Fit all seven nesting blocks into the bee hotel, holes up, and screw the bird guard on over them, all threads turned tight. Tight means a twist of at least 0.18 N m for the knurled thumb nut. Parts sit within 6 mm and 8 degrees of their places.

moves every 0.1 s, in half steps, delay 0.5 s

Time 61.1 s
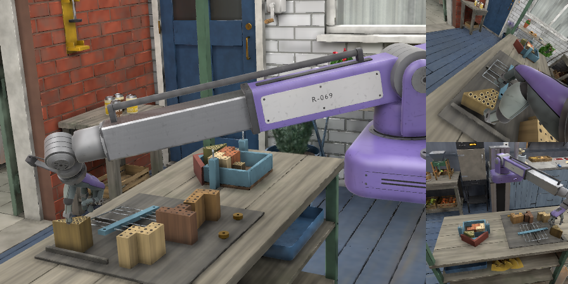C517 R413646597482598507538500593063t515509622i524587623m507586623r491531579l482532571e440593568

hold
Rt500504500m500496500
Rt500506500i500499500m500495500
Rm500495500
Ri500498500m500495500
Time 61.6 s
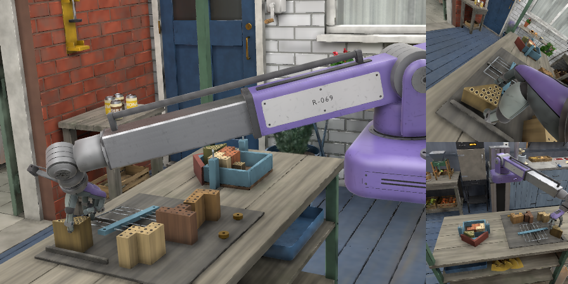C517 R413649597482598507538500593063t515509622i524587623m507586623r491531579l482532571e440595568

Ri500497500m500495500
Rm500495500
Rt500501500i500498500m500495500
Rt500498500i500498500m500500499
Rm500501500
Ri500498500
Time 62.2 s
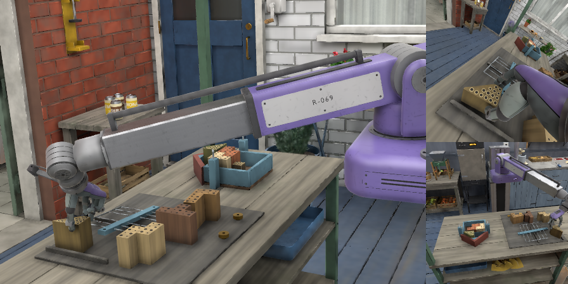C517 R413649597482598507538500593052t515515622i524584623m507579623r491531579l482532571e440595568

hold
Ri500498500
hold
hold
Ri500499500
